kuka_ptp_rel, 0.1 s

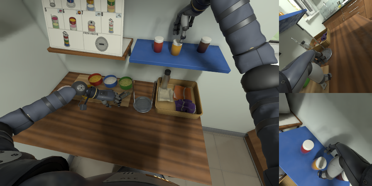R joints 84 17 -47 74 49 -96 28, 669 -99 461, 0 0 -100, 98 22 0, 66, tips 15 6 124, 24 87 125, 6 88 125, -10 40 66, -21 39 60. L joints 25 59 -44 102 98 -50 -58, 458 218 113, 6 -17 -98, -29 94 -18, 40, tips 15 -20 125, 21 -75 125, 4 -75 125, -13 -75 122, -28 -77 109. Torso joints 794. Base. Head 8 52. Camera 124 11 698, 61 9 -79, 14 -99 0

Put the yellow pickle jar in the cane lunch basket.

R: PTP_REL {A1 -0.58, A2 0.18, A3 -0.08, A4 0.39, A5 -0.20, A6 0.33, A7 0.11}
R: GRIP(64.9)
L: GRIP(40.3)
